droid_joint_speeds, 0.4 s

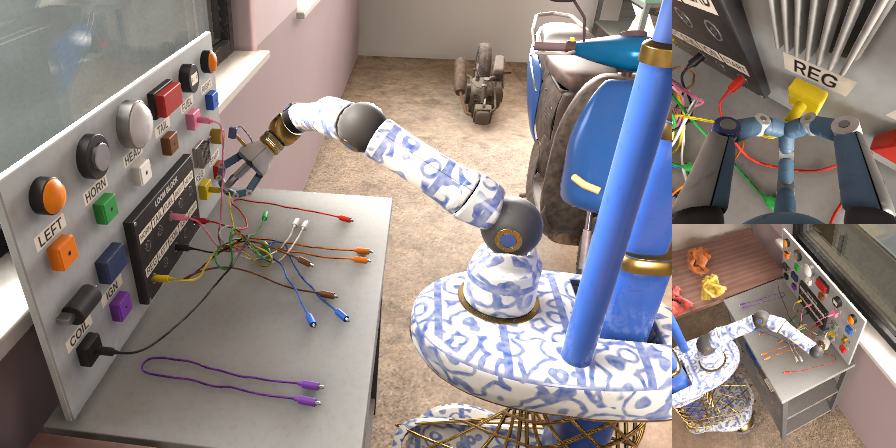R joints 13 61 -48 67 98 84 15, 693 -228 90, 64 49 -59, 22 -85 -47, 0, tips 0 -6 133, 7 4 130, -6 7 134. Torso joints 420. Base. Camera 265 972 742, 11 -85 -51, -99 -13 1

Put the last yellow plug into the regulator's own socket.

[0.00, 0.00, 0.00, 0.01, 0.00, 0.00, -0.01, 1.00, 0.000, -0.036, 0.018, 0.025, 0.015, 0.020, -0.037, 0.022, 0.029, 0.000, 0.000, 0.000, 0.000]
